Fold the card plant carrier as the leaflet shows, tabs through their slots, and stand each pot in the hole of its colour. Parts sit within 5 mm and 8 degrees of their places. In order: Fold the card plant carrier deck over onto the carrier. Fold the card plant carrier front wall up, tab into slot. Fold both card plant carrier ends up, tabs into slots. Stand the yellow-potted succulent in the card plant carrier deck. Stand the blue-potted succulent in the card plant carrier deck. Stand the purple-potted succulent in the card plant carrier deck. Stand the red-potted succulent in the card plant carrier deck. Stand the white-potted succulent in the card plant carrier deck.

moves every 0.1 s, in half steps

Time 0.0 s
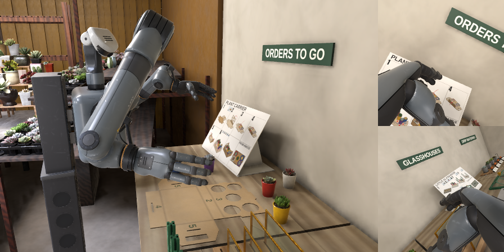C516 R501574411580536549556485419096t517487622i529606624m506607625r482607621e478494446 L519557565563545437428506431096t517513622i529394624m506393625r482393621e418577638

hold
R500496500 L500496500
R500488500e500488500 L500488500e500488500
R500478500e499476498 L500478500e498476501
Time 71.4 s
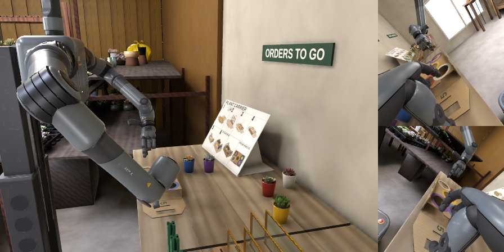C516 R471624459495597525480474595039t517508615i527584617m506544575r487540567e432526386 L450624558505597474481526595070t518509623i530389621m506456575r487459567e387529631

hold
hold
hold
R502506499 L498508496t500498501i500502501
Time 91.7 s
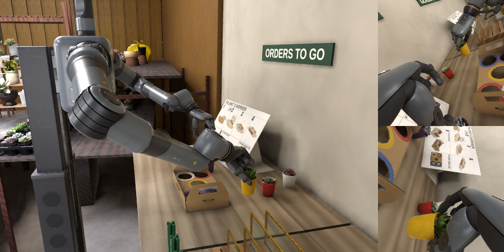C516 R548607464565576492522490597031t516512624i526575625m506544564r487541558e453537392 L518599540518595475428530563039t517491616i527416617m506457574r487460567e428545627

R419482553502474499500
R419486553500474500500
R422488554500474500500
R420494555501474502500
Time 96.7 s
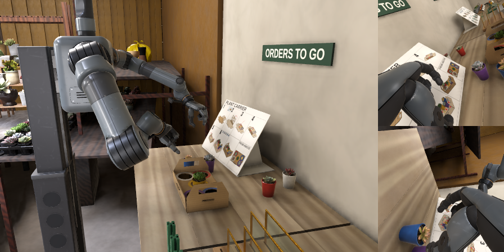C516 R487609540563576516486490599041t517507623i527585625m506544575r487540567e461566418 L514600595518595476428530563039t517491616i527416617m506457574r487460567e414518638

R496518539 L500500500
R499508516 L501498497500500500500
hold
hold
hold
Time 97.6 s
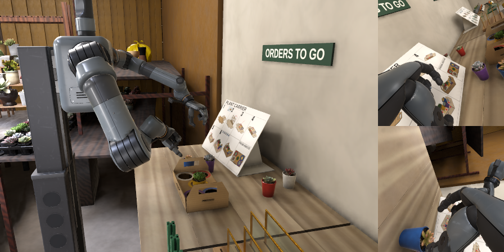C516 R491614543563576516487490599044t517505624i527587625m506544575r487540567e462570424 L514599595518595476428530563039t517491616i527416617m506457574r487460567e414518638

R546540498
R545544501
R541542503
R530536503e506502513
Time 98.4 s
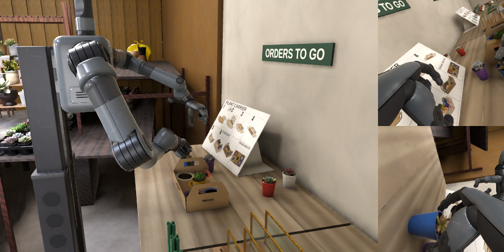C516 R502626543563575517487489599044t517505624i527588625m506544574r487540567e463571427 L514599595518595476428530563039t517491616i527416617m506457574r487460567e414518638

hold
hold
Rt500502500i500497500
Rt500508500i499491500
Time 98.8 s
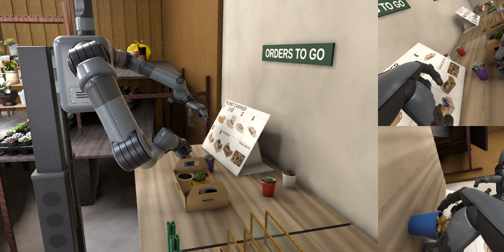C516 R502626543563575517487489599043t517506624i527586625m506543574r487540567e463571427 L514599595518595476428530563039t517491616i527416617m506457574r487460567e414518638

Rt500511500i499488500
Rt500510500i499488500
Rt500509500i499495500
Rt500499500i500498500
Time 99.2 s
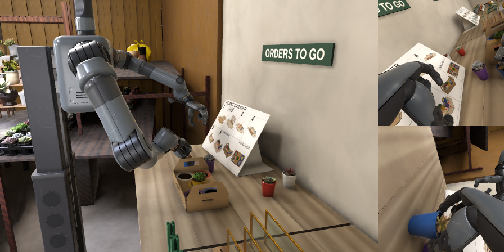C516 R502626543563575517487489599031t516514624i526577625m506544574r487540567e463571427 L514599595518595476428530563039t517491616i527416617m506457574r487460567e414518638

Rt501503500i500494499m500500499r500500498
Rt501508499i499489498m500500497r500500497
R502498499t501509499i499489498m500500497r500500497
R504476498t501512499i499487498m500500497r500500497
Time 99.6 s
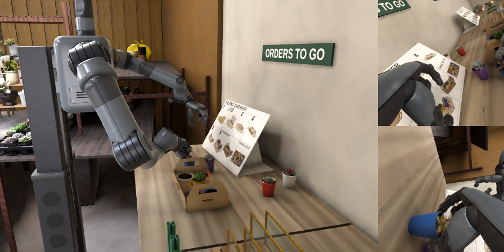C516 R502625543563576516487489599030t516513624i526575625m506544571r487540564e463571427 L514600595518595476428530563039t517491616i527416617m506457574r487460567e414518638

R506450495500502500500m500500497r500500497
R509426487501512502500t502513499m500500497r500500497
R513412476501522502500m500500497r500500497
R519410465500530500500
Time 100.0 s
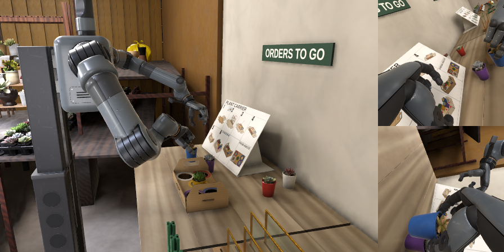C516 R505609539564576510498488599030t516513624i526575625m506544567r487540560e466567424 L514599595518595476428530563039t517491616i527416617m506457574r487460567e414518638

R522420452497534499500m500500497r500501497
R527434439498536501500e493488475
R530446426500538500500e487486468
R530462418500538500500m500501498r500501499
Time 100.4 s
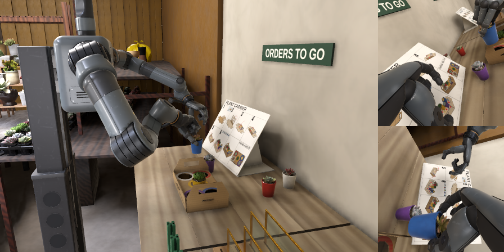C516 R510596527564576494522489597030t516513624i526575625m506544565r487541557e465564418 L514600595518595475428530563039t517491616i527416617m506457574r487460567e414518638

R531474415499538498500
R531486410497538499500
R531496410498538501500
R531506410500536500500e470484465
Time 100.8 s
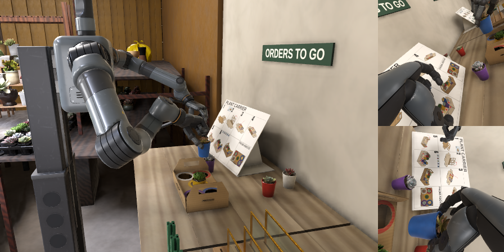C516 R517592505559576475551489586030t516513624i526575625m506545564r487542557e458561410 L514599595518595475428530563039t517491616i527416617m506457574r487460567e414518638

R530516409500538500500e471484467
R526526410498538501500e470490474
R524536414497536499500e470496483
R520548420497536499500e471504489
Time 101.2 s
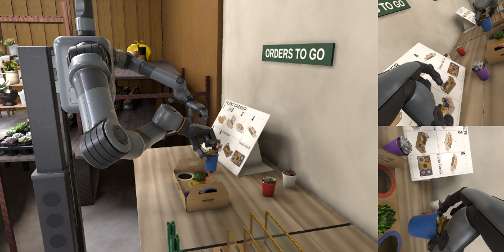C516 R522598487552576461570489571030t516513624i526575625m506545564r487542557e452558404 L514599595518595476428530563039t517491616i527416617m506457574r487460567e414518638

R516556431500536500500e474512501
R508558452500532500500e481520511
R502552472500524500500
R498530490498512501500
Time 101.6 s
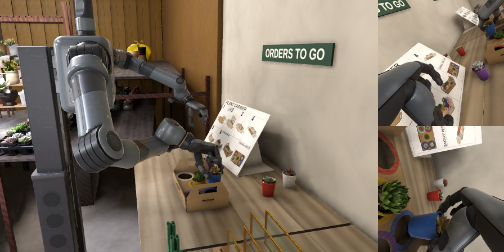C516 R524611475541576450585489552030t516513624i526575625m506545564r487542557e447562405 L514599595518595476428530563039t517491616i527416617m506457574r487460567e414518638

R497510499
R500500500
hold
R500500500
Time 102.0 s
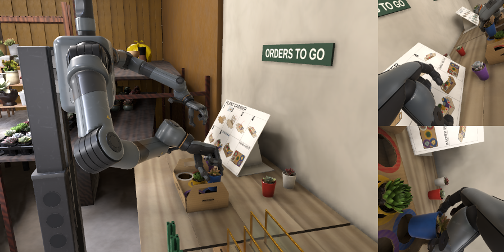C516 R523611475540576449585490552030t516513624i526575625m506545564r487542557e447563406 L514599595518595476428530563039t517491616i527416617m506457574r487460567e414518638

R497510499
R496524495
R496534495
R498540496
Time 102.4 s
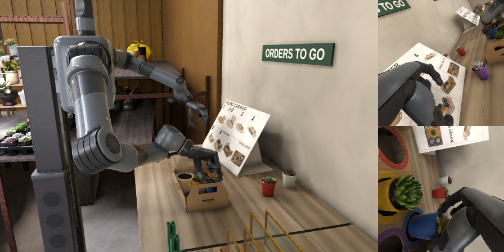C516 R523615474540576449585490552030t516513624i526575625m506545564r487542557e446564406 L514600595518595476428530563039t517491616i527416617m506457574r487460567e414518638

R499540498
R500536500
R499526503
R498518501
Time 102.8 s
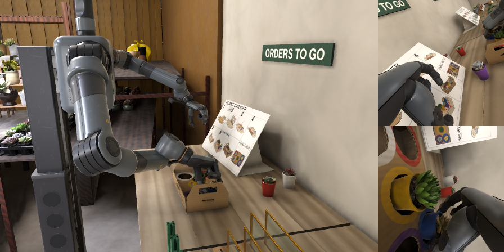C516 R523624474541576449585490552030t516513624i526575625m506545564r487542557e445566408 L514600595518595476428530563039t517491616i527416617m506457574r487460567e414518638

hold
R500502500
hold
hold
Rt502510499i499491498r500501500
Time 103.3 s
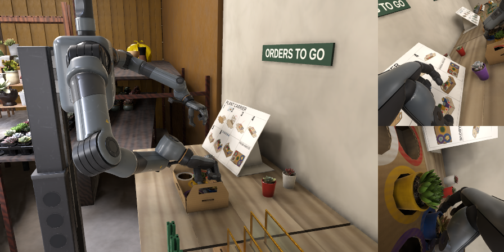C516 R523624474541576449585489552030t516513624i526575625m506545564r487542557e445566409 L514599595518595476428530563039t517491616i527416617m506457574r487460567e414518638

R500502500500502500500t501503500i500497500r500501500
Rt500499500i500501500r500499500
Rt500499500i500501500r500499500
Rt500498500i500502500
Rt500498500i500502500
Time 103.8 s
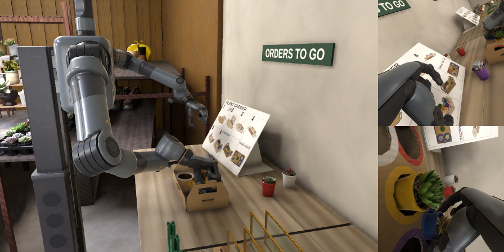C516 R523624474540576449585489551034t515511624i526577625m506545564r487542557e445566409 L514599595518595476428530563039t517491616i527416617m506457574r487460567e414518638

Rt501494500i501507500m500500502r500500502
Rt502492500i501508500m500499506r500499505
Rm500500506r500499505
Rt502494500m500500506r500499506
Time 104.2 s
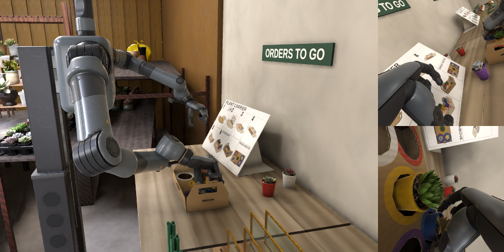C516 R523624474540576449585490551043t515505624i527585625m506544569r487541562e445566409 L514599595518595476428530563039t517491616i527416617m506457574r487460567e414518638

R499496498t503496500m500500505r500499505
R499474498m500500504e506488489
R499448503502498499500m500500503r500500502
R494434525500490500500t500503500
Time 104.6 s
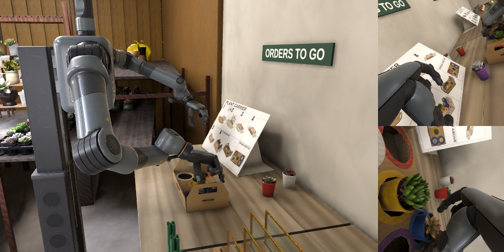C516 R523617475541576450584489553046t518502624i527585625m506544574r487540566e446564407 L514599595518595476428530563039t517491616i527416617m506457574r487460567e414518638

R487436552501480502500t499505500
R484452578501472502500
R481470595504468503500e530512526
R478480603504466503500e535516532
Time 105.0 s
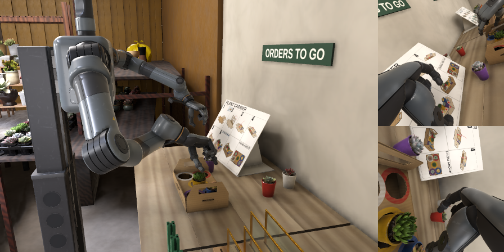C516 R519608493549578461572490569042t517507624i527585625m506544575r487540566e450565410 L514599595518595476428530563039t517491616i527416617m506457574r487460567e414518638

R478484603502464504500e536516538
R480488602502464504500e536516543
R480490604504466503500e536514545
R480492604504466505500e538512548
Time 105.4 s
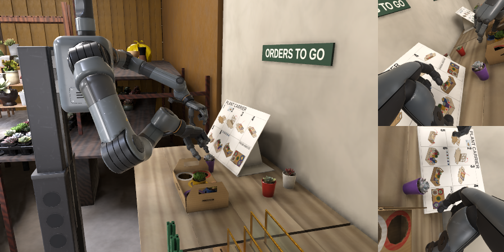C516 R515606517555579475551491585041t517507624i527585625m506544575r487540566e458569419 L514599595518595476428530563039t517491616i527416617m506457574r487460567e414518638

R483494605504464505500e539508550
R485500604504464505500e541506554
R489504600504466503500e541502554
R498514580504472503500
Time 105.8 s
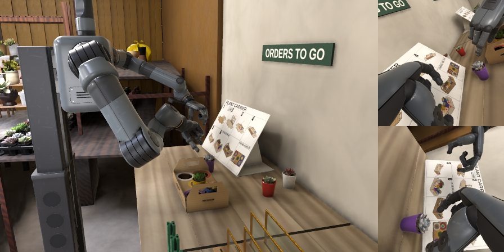C516 R513606539558581491528490595041t517507624i527585625m506544575r487540566e467570431 L514600595518595476428530563039t517491616i527416617m506457574r487460567e414518638

R506520555504478503500 L500500500
R506516528502488504500
R503506507501496502500
hold
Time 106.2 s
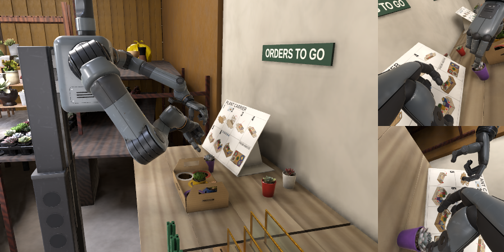C516 R514609545557582496521490597041t517507624i527585625m506544575r487540566e470570436 L514600595518595476428530563039t517491616i527416617m506457574r487460567e414518638

hold
hold
hold
R500500500e514490496
Re535472495
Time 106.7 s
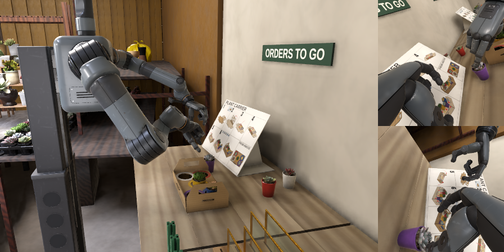C516 R514609545557582496521490597041t517507624i527585625m506544575r487540566e471569435 L514600595518595476428530563039t517491616i527416617m506457574r487460567e414518638

Re548458495
R499500498e550452499
Re549452501
Re537462503
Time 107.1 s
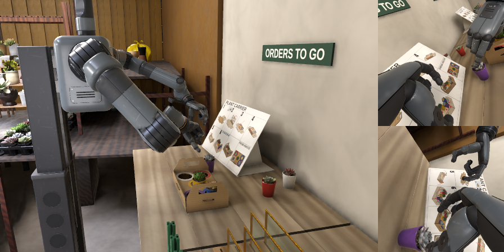C516 R514609545557582496521489597041t517507624i527585625m506544575r487540566e482559435 L514600595518595476428530563039t517491616i527416617m506457574r487460567e414518638

R500500500
R500500500
hold
hold
